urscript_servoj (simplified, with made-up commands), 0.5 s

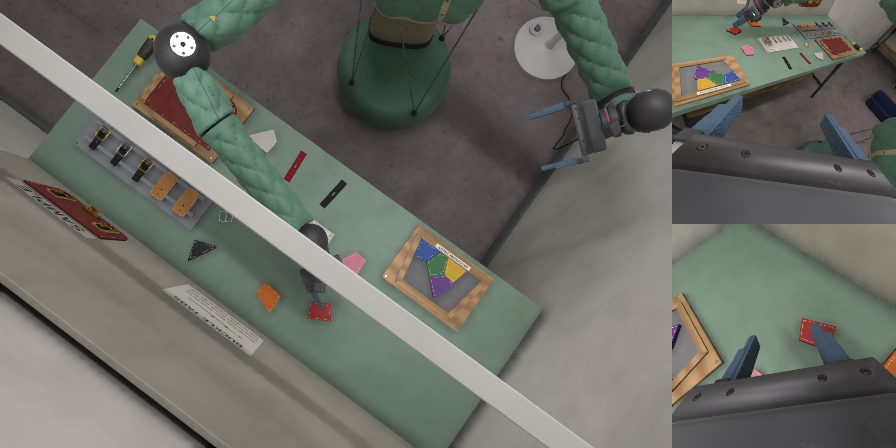R joints 105 39 -116 88 -105 28 34, 1016 -162 90, 66 36 -66, 49 -87 1, 72. L joints 38 45 2 130 -78 91 -5, 588 264 295, 26 -80 -54, -93 -35 7, 110. Torso joints 543. Base. Camera 908 -179 1259, -8 0 -100, -12 99 1
right: servoj([1.8256, 0.6730, -2.0318, 1.5371, -1.8272, 0.4876, 0.5990])
right: rq_move(87)
left: servoj([0.6563, 0.7819, 0.0354, 2.2674, -1.3599, 1.5909, -0.0887])
left: rq_move(0)
set_torso([0.543])
set_base([0.000, 0.000, 0.0000])

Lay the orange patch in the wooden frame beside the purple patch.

right: servoj([1.7188, 0.8002, -1.8904, 1.3986, -1.3606, 0.5218, -0.1026])
right: rq_move(86)
left: servoj([0.6550, 0.7817, 0.0354, 2.2670, -1.3604, 1.5908, -0.0899])
set_base([0.000, 0.000, -0.0001])
